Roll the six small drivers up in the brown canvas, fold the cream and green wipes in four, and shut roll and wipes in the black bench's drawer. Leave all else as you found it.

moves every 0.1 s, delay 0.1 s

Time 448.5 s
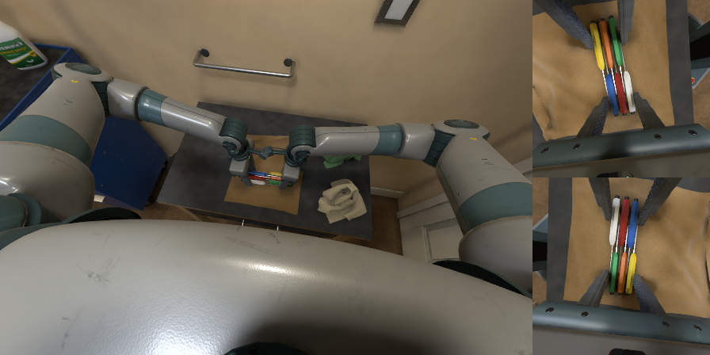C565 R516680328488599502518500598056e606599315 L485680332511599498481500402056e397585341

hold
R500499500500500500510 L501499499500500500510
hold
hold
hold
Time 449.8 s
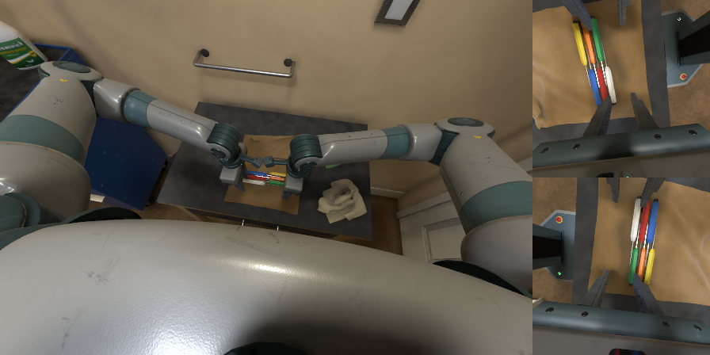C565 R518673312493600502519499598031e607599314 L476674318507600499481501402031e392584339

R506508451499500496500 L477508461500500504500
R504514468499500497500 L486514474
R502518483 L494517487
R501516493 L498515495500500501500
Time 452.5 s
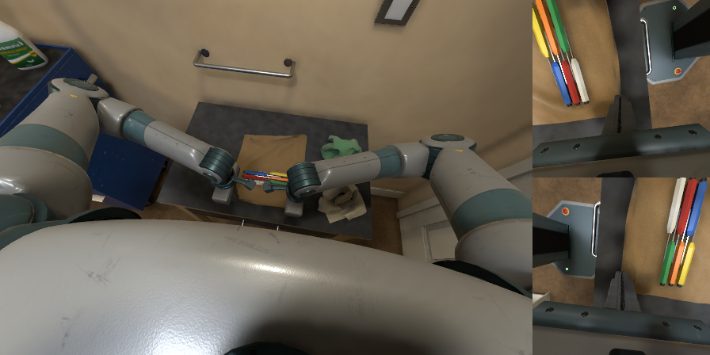C565 R520681301497600501518500598003e606606311 L471681310503600500481500402003e391590336

R501501503 L501502503
hold
L500501502500500500504
hold
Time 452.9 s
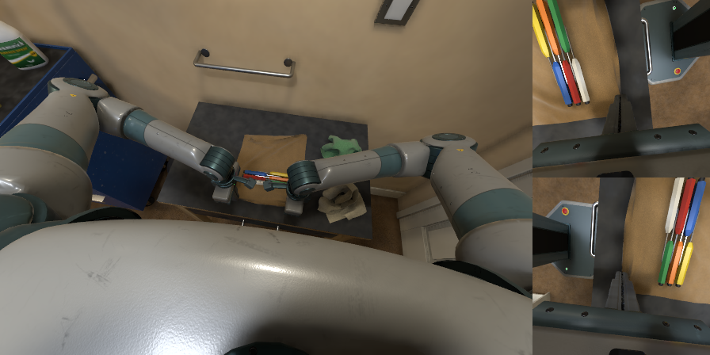C565 R520681302497600500518500598002e606606311 L471681311503600499481500402002e392590336

R501500501501500500504
hold
L500502501
hold
hold
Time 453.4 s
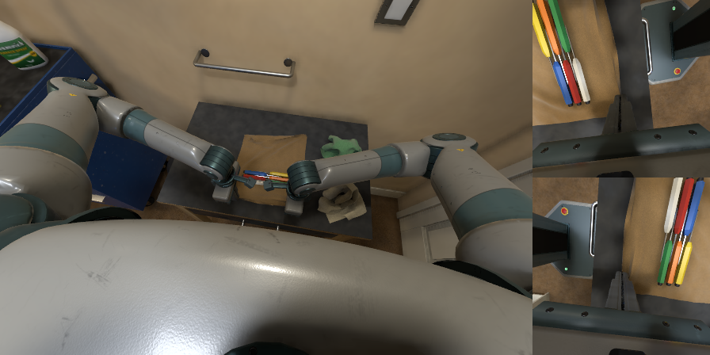C565 R520681302497600501519500598002e606606311 L471681311503600499481499402002e391590336

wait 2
R500496500499500500500 L501497502
R500491501498500501500 L501493503499499500500
R501484502497500501500 L501486503498499500500
R501479503496500501500 L501480503496499500500
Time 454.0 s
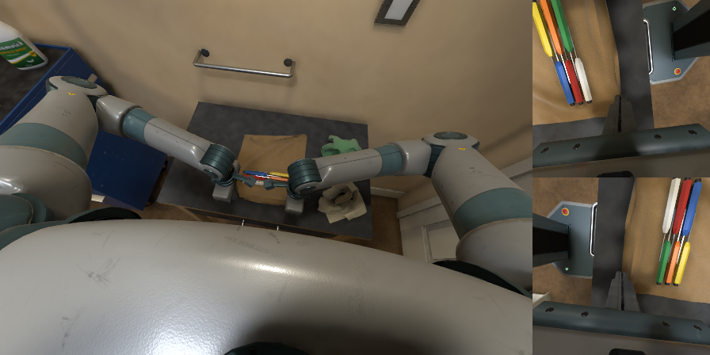C565 R520679302496600500519501598002e606605311 L471680311503600498481499402002e391589336

R502478506495500501500 L502479505495500501500
R502480509493500502500 L502481508493500501500
R503482512492500502500 L502484511492500502500
R503483513491500502500 L502485511491500502500
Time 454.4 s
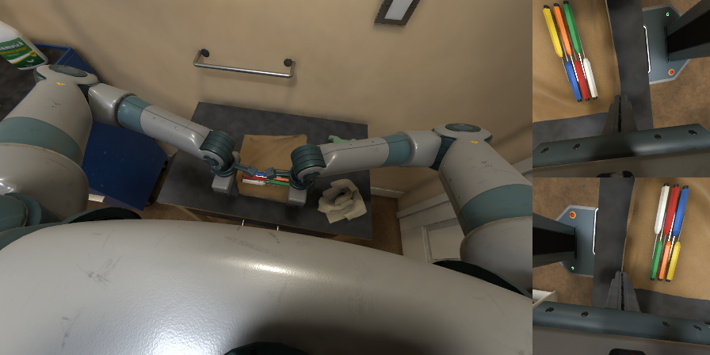C565 R521673305495600493518508598002e608600313 L471673314502600492481493402002e391584338

R503484514492500502500 L503486512492500502500
R503486515492500502500 L503488512492500502500
R503488516492500501500 L503490513492500502500
R504491516491500501500 L503492514492500501500
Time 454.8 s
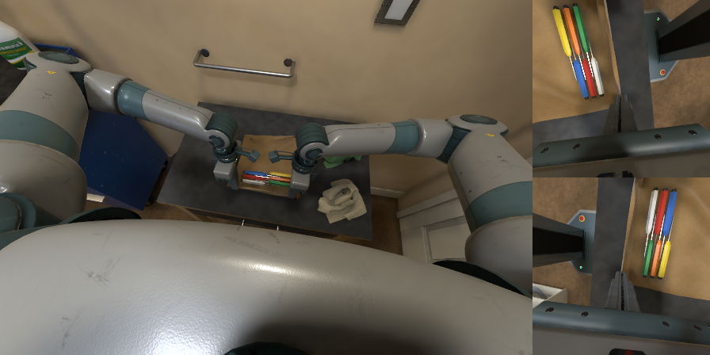C565 R522668310493598483518518597002e611595315 L472669318500598482482483403002e392578340

R504493517491500501500 L504493515492500501500
R504494517492500502500 L503495515492500501500
R504495517492500502500 L503496515492500502500
R504496517492500502500 L503497514492500502500
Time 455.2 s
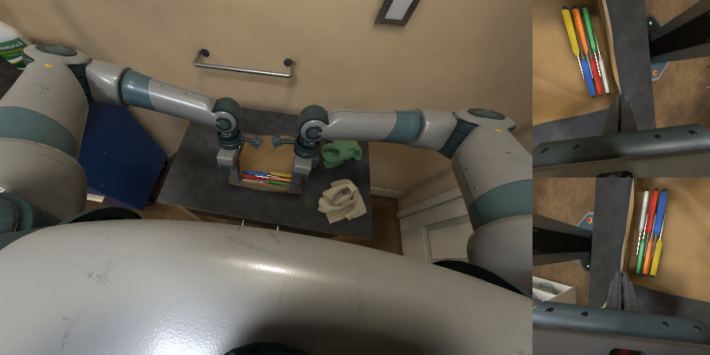C565 R523665316491596472518529594002e611591316 L473667324498596472482472406002e394575342

R504499516492500502500 L503498514492500502500
R503501516492500502500 L503500514492500502500
R503504516492500501500 L503502514492500502500
R503505516492500501500 L503504513492500502500e514502506
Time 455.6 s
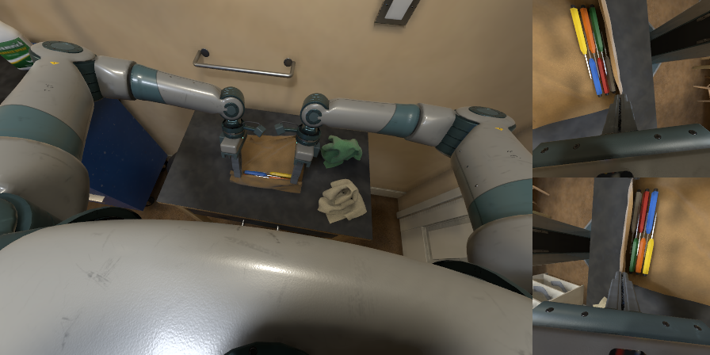C565 R524665322489592463517539591002e610591317 L474667329496592462483462409002e397575344

R504507515492500501500 L503505513492500502500
R504507515492500502500 L502505513492500502500
R504509515492500502500 L502506512492500501500
R504511515492500501500 L503508512492500501500
